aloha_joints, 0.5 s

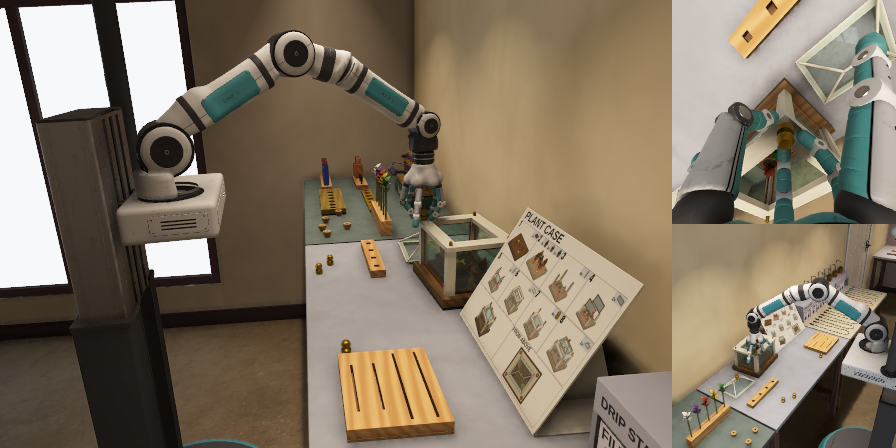R joints -13 52 72 0 56 23, 706 149 998, 0 0 -100, 98 -18 0, 33, tips 0 -23 146, 105 -34 136, 14 20 146, -15 21 146, -105 -34 136. Torso joints 790. Base. Camera 268 -1170 1430, 14 94 -31, 99 -16 -5
[-0.225, 0.911, 1.248, 0.001, 0.981, 0.403, 0.21, 0.000, -0.023, 0.146, 0.105, -0.034, 0.136, 0.014, 0.020, 0.146, -0.015, 0.021, 0.146, -0.105, -0.034, 0.136, 0.790, 0.000, 0.000, 0.000]

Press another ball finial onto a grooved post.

[-0.271, 0.708, 1.396, 0.001, 1.036, 0.450, 0.19, 0.000, -0.020, 0.145, 0.113, -0.037, 0.130, 0.013, 0.018, 0.146, -0.013, 0.019, 0.146, -0.113, -0.037, 0.129, 0.790, 0.000, 0.000, 0.000]
